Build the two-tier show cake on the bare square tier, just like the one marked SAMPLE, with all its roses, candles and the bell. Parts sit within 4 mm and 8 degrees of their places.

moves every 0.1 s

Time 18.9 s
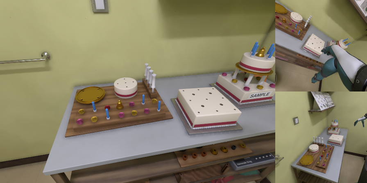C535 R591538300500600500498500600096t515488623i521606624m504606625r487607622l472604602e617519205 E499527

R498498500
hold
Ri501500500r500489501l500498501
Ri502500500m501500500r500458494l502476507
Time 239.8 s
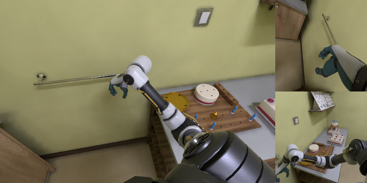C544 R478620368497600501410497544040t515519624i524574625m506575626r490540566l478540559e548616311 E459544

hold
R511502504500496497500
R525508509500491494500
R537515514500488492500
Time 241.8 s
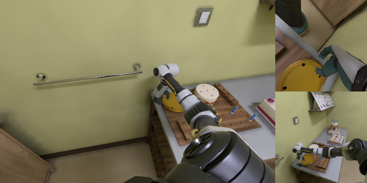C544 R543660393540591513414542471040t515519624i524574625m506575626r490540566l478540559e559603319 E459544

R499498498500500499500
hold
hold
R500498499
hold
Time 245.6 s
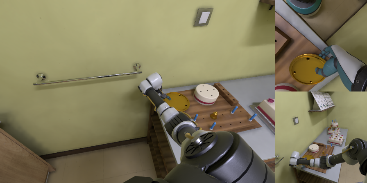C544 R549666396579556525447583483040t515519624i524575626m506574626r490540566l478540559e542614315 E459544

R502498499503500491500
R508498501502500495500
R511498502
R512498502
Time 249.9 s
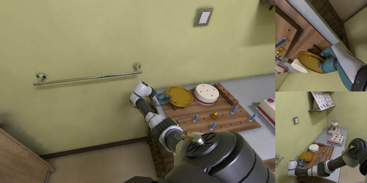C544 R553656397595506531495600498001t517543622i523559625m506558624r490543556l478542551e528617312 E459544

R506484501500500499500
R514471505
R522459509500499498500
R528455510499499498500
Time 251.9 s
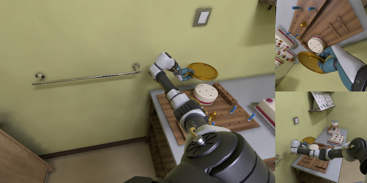C544 R582616409594502534501600493000t517543621i523559625m506558624r490543556l478542551e551603322 E459544

B484490498
B481488497
B478485497
B474483497
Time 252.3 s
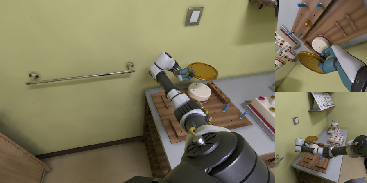C544 R582616409594502534501600493000t517543621i523559625m506558624r490543556l478542551e551603323 E459544

B472482496
Rm500492497 B470481495
B468479495
B466478496
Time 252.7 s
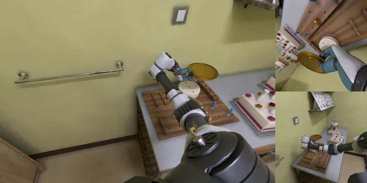C544 R582616409594502534500600493001t517543621i523559625m506559624r490543556l478542551e552603322 E459544

B463476495
B462475495
B461475495
B459474494
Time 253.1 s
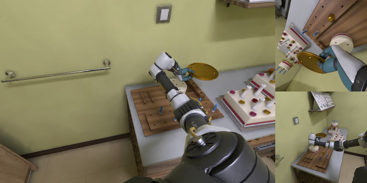C544 R582616409594502534500600493001t517543621i523559625m506559624r490543556l478542551e550603322 E459544

B459473494
B460474494
B460474494
B460474495
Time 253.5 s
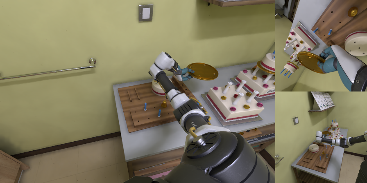C544 R581616409594502534500600493001t517543621i523559625m506559624r490543556l478542551e549603323 E459544

B461474495
B462475495
B463476495
B464478495
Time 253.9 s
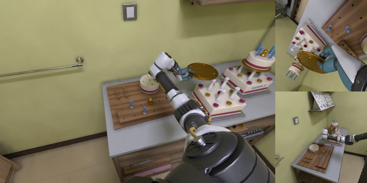C544 R581616409594502534500600493001t517543621i523559625m506559624r490543556l478542551e549603323 E459544

B467479495
B469480495
B472482496
B474483497
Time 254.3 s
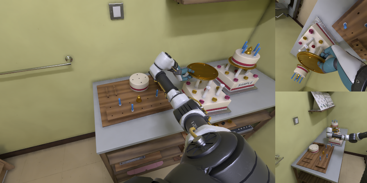C544 R581616409594502534500600493001t517543621i523559625m506559624r490543556l478542551e551603322 E459544

B478485497
B480487497
B483489498
B487491498
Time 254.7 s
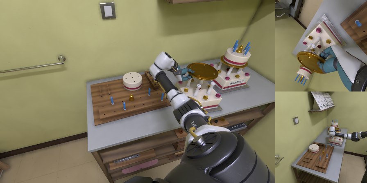C544 R581616409594502534500600493001t517543621i523559625m506559624r490543556l478542551e550603322 E459544

B491494498
B494496499
hold
hold
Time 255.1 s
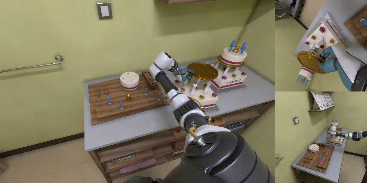C544 R581616409594502534500600493001t517543621i523559625m506559624r490543556l478542551e549603323 E459544

hold
hold
hold
hold
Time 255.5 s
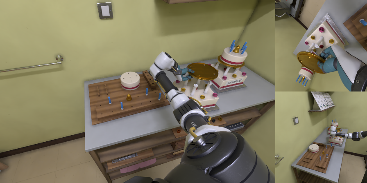C544 R582616409594502534500600493001t517543621i523559625m506559624r490543556l478542551e550603323 E459544

R500502498
R500507498
R500513498500501499500
R500515498
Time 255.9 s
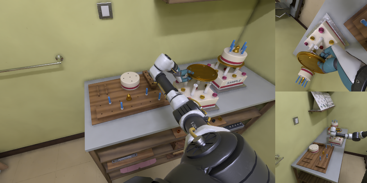C544 R582619409594502533501600493001t517543621i523559625m506559624r490543556l478542551e549604322 E459544

R499510498
Rt501521488m500492497
R500498498
hold
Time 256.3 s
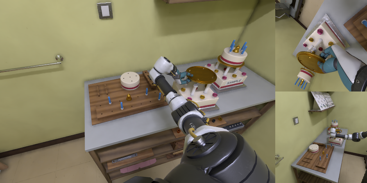C544 R582622409594502533501600492000t517544621i523559625m507559624r490543556l478542551e548605322 E459544

hold
hold
hold
R500503499501500500500
R500508499501500501500
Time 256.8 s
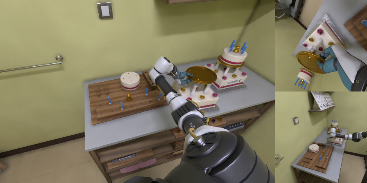C544 R582623409594502533501600493000t517544621i523559625m507559624r490543556l478542551e548605322 E459544

R500512499501501501500
R500511499
R499506499501500500500
hold
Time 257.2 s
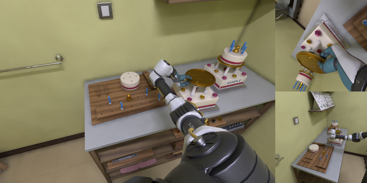C544 R582628409595503532499600494000t517544621i523559625m507559625r490543556l478542551e546606322 E459544

hold
hold
hold
hold
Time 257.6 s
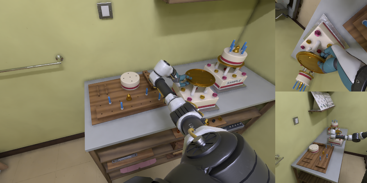C544 R582628409595503532499600494000t517544621i523559625m507559625r490543556l478542551e547606322 E459544

hold
R500499499500500500500
R500500499500501501500
R499502499
R499503499
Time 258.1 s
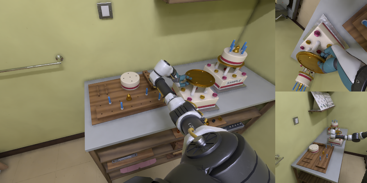C544 R582629409595504531498600494000t517544621i523559625m507559625r490543556l478542551e546605322 E459544

R499503498
R500502498
R500501498
R500500498
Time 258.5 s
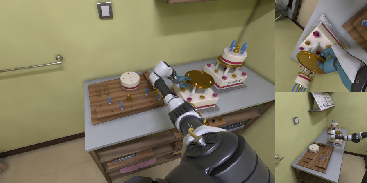C544 R582631409595504531498600494000t517544621i523559625m507559624r490543556l478542551e545606322 E459544

hold
hold
hold
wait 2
R500499498t501511495i499495498m499496498
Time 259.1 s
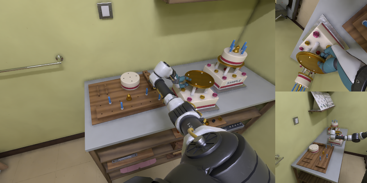C544 R582631410595504531498600494000t517543621i523559625m507559624r490543556l478542551e545606322 E459544

Rt500501500i500500501m500500501
Rt500498500i500502500m500502500
Rt500497500i500505500m501505500
Rt499488501i500511500m500511500r500499502l500499501
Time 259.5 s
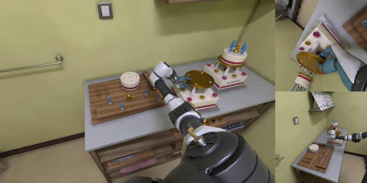C544 R582631409595504531498600494008t517539622i523562625m507562624r490543556l478542551e545606322 E459544

Rt499483502i500509500r500497503l501498505
Rt499485502r500498506l500499503
Rt499492501r500499504l501498505
Rt499498501l500499504
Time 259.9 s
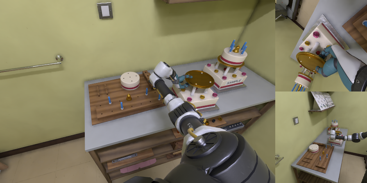C544 R582631409595504531498600494031t515524624i523570625m507570625r490541561l478540556e545606322 E459544

Rm499500500r500500502
R496498497r500500502l500500502
R490498495
R484498492r500500502l501500501
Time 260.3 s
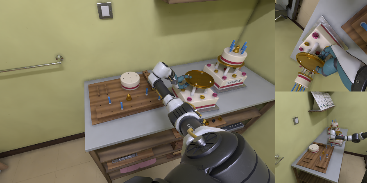C544 R579631408595504531498600494031t515524624i523570625m506570625r490541563l478539559e545606321 E459544

R481498490r500500502
R476498490500501502500t500495500i500505500m500505500
R470498491502503504500r500500502
R466500493503506508500
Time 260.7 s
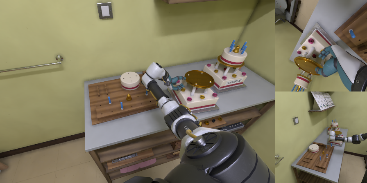C544 R569632405595507529494600496039t515520624i523574625m506574625r490540566l479539559e541609320 E459544

R466501496505509512500
R468502499506511514500
R470501500506511515500
R471501499506511515500
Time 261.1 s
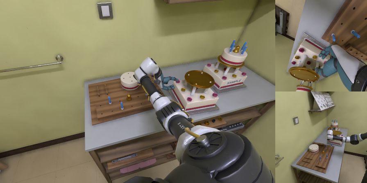C544 R556634405596524516475597505041t515519624i523575625m506575625r490540566l479539560e533607323 E459544

R471501499506511515500
R471502499506511515500
R472502500506510515500
R473502500506510516500
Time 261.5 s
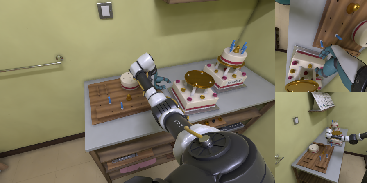C544 R546636405591540506459590517041t515519624i523575625m506575625r490540566l479539560e528604325 E459544

R473501500506511516500
R473502499506511515500
R473502499506511515500
R473502499506511515500
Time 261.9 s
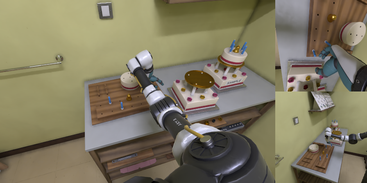C544 R533638405579561496443575533041t515519624i523575625m506575625r490540566l479539560e526602326 E459544

R473502499506510515500
R474503499506510515500
R474503499506511515500
R474502499506511515500
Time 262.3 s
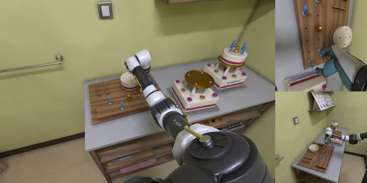C544 R521641405564577491435559548041t515519624i523575625m506575625r490540566l479539560e527603325 E459544

R474503499506511515500
R475503499506510515500
R475503499506510515500
R475504499506511515500
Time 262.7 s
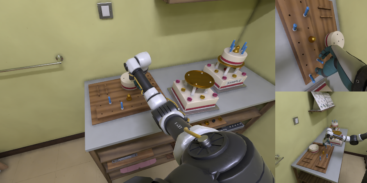C544 R510643405545589490433541562041t515519624i523575625m506575625r490540566l479539560e529606323 E459544

R474504498506511516500
R474504498506511516500
R475504498506510515500
R475505498506510515500
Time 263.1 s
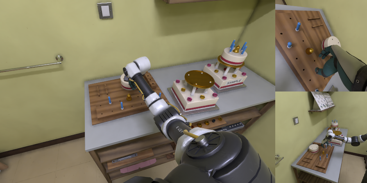C544 R499646405523597493437521575041t515519624i523575625m506575625r490540566l479539560e531610320 E459544

R475506498506511515500
R476507499506511515500
R477509498506510514500
R482507498505507511500
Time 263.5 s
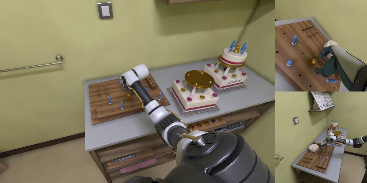C544 R488650405503600498446503584041t515519624i523575625m506575625r490540566l479539560e532615315 E459544

R491503498
hold
R500498499500501500500
hold
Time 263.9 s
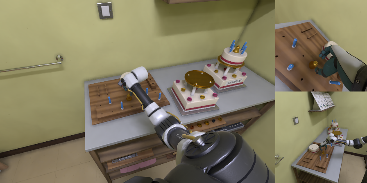C544 R487651406500600500448500585041t515519624i523575625m506575625r490540566l479539560e532616313 E459544

hold
hold
R500502499
R501507500
R501513500
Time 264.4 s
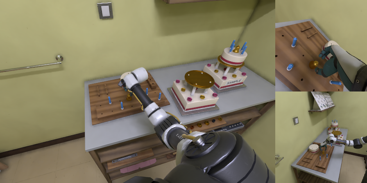C544 R487653406500600500448500586041t515519624i523575625m506575625r490540566l479539560e531616313 E459544

R500516500
R500516499
R500514499
R500511498
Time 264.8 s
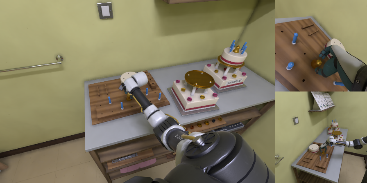C544 R487660406500600499448500585041t515519624i523575625m506575625r490540566l479539560e530617312 E459544

R500508498
R500503498
hold
hold
Rt500506500i500496500m500495500
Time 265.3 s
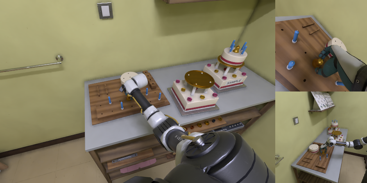C544 R487662406500600500448500586041t515519624i523575625m506575625r490540566l479539560e530618312 E459544

hold
hold
Rt500504500i500496500m500495500
Rt500504500
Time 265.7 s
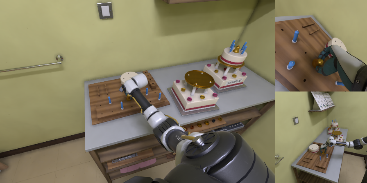C544 R487662406500600500448500586031t515525624i523571625m506570625r490540566l479539560e530618312 E459544

Rt500504500i500497500m500495500
Rt500504500i500496500m500495500
Rt500499500m500495500
Ri500496500m500495500
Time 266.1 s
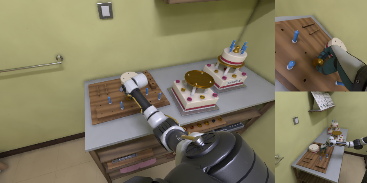C544 R487662406500600500448500585022t515528625i523566625m506563625r490540566l479539560e530618312 E459544

Ri500501500m500495500
Rm500495500
Rt500504499i500499500m500499499
Rt501510498i500496499m500499498r500500498l500500499
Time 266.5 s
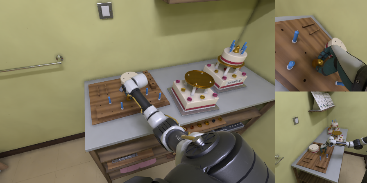C544 R487662406500600500448500586023t515525625i523567625m506560626r490540566l479539560e530618312 E459544

Rm500498498r500500497l500500497
R500494499t500508498
R500487499t500508498i499496499m500495498r500500497l501500497
R500475500t500510498i499494499m500494498r500500497l501501498
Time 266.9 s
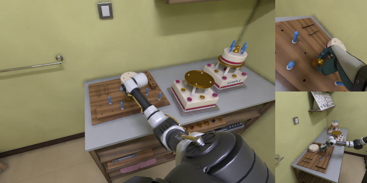C544 R487660406500600500448500586020t515528624i524565625m506561625r491540563l479539557e530617312 E459544

R501465501l501501498
R505457505500501500500t500511497r499500497l500500498
R510453511500503500500l500500498
R514457516500504500500r500500497l500500498
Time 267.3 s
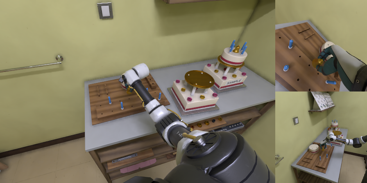C544 R489645409500600500450500586019t515529624i524565625m506561625r490540560l479540554e533614316 E459544

R516465519500505500500
R514478516500504500500r500501498l500501498
R507488507
hold
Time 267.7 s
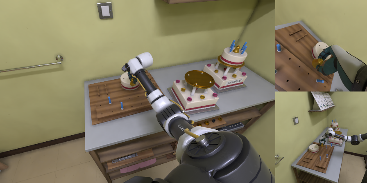C544 R494635415500600500454500589019t515529624i524565625m506561625r490541557l479541552e533608321 E459544

R499497498r500501499l500501499
hold
hold
Rt501511497r499501499 B499497502
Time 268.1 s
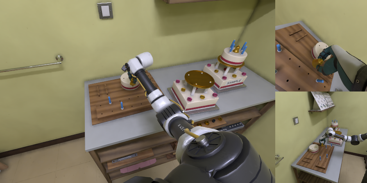C544 R494635415500600500454500589019t515529624i524565625m506561625r490542556l478542551e533608322 E459544

B498493505
B497488509
B496483513
B494478516
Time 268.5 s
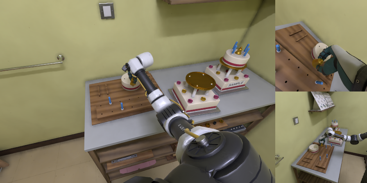C544 R495635415500600500454500589019t515529624i524565625m506561625r490542556l478542551e535608322 E459544

B493473519
B493469522
B492466524
B491463527
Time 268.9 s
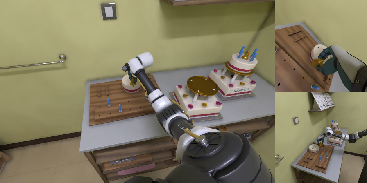C544 R495635415500600500454500589019t515529624i524565625m506561625r490542556l478542551e534608322 E459544

B491461529
B490457530
B490457530
B489455532
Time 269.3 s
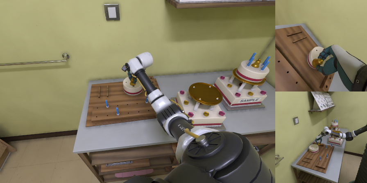C544 R494635415500600500454500589019t515529624i524565625m506561625r490542556l478542551e534608322 E459544

B490456532
B490455532
B490457531
B490459530
